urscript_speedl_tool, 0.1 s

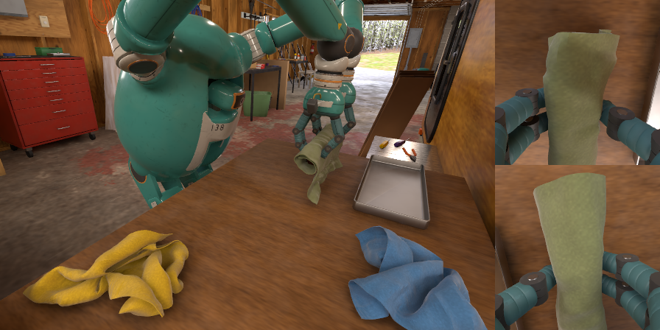R 170 224 599, -4 100 1, -86 -4 51, 28, tips 0 -23 145, 12 21 146, -12 22 147. L 239 222 715, -3 100 0, 86 3 -51, 28, tips 0 23 145, 12 -22 147, -12 -22 146. Base. Camera 1138, 1 41 91, 100 -3 0

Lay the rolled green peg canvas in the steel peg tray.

speedl(in_tool([-0.033, -0.031, 0.001, -0.01, 0.00, -0.10]), a=5) # right
rq_move(228) # right
set_thumb([0.000, 0.000, 0.000]) # right
set_index([0.000, 0.000, 0.000]) # right
set_middle([0.000, 0.000, 0.000]) # right
speedl(in_tool([0.035, 0.042, 0.004, 0.00, 0.00, 0.00]), a=5) # left
rq_move(228) # left
set_thumb([0.000, 0.000, 0.000]) # left
set_index([0.000, 0.000, 0.000]) # left
set_middle([0.000, 0.000, 0.000]) # left
set_base([0.000, 0.000, 0.00])
